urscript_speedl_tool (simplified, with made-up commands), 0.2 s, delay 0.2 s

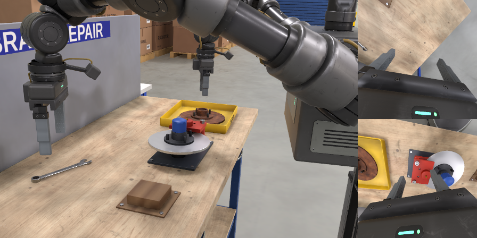R 101 318 1334, 0 100 0, 5 0 -100, 65. L -247 273 699, 0 100 0, 7 0 -100, 110. Base. Camera 544, 1 31 95, 100 -3 0

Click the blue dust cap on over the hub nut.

right: speedl(in_tool([0.000, 0.000, 0.000, 0.00, 0.00, 0.00]), a=5)
right: rq_move(1)
left: speedl(in_tool([0.000, 0.000, 0.000, 0.00, 0.00, 0.00]), a=5)
left: rq_move(0)
set_base([0.000, 0.000, 0.00])
